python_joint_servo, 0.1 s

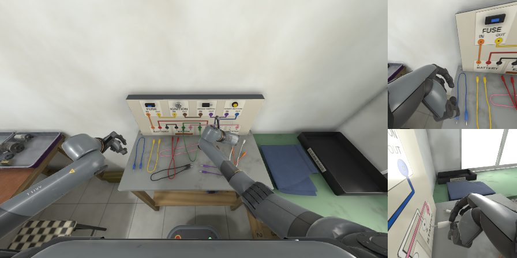R joints 27 2 -28 57 -36 -95 162, 623 -240 60, 58 -29 -76, -43 -90 2, 0, tips 15 37 108, 24 51 109, 6 45 64, -14 43 57. L joints -19 70 -9 131 30 -56 89, 471 331 169, 12 -36 -92, -82 -56 11, 11, tips 17 -27 107, 26 -65 109, 6 -44 75, -13 -40 67. Torso joints 746. Base. Head 0 49. Camera 128 0 698, 66 0 -75, 0 -100 0
right.servo_j([0.466, 0.043, -0.486, 1.000, -0.628, -1.653, 2.820])
right.gripper.move(0.000)
right.move_thumb(0.015, 0.037, 0.108)
right.move_index(0.024, 0.051, 0.109)
right.move_middle(0.006, 0.045, 0.064)
right.move_ring(-0.014, 0.043, 0.057)
left.servo_j([-0.335, 1.224, -0.161, 2.295, 0.521, -0.982, 1.557])
left.gripper.move(0.011)
left.move_thumb(0.017, -0.027, 0.107)
left.move_index(0.026, -0.065, 0.109)
left.move_middle(0.006, -0.044, 0.075)
left.move_ring(-0.013, -0.040, 0.067)
torso.move(0.746)
base.move(0.000, 0.000, 0.000)
head.move(0.002, 0.850)

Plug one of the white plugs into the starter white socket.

right.servo_j([0.500, 0.034, -0.464, 0.973, -0.613, -1.658, 2.832])
right.move_thumb(0.018, 0.042, 0.106)
right.move_index(0.024, 0.047, 0.107)
right.move_ring(-0.013, 0.043, 0.057)
left.servo_j([-0.336, 1.224, -0.160, 2.295, 0.520, -0.982, 1.557])
left.move_thumb(0.017, -0.027, 0.108)
left.move_index(0.026, -0.066, 0.109)
left.move_middle(0.006, -0.044, 0.074)
left.move_ring(-0.013, -0.041, 0.067)
head.move(0.004, 0.851)
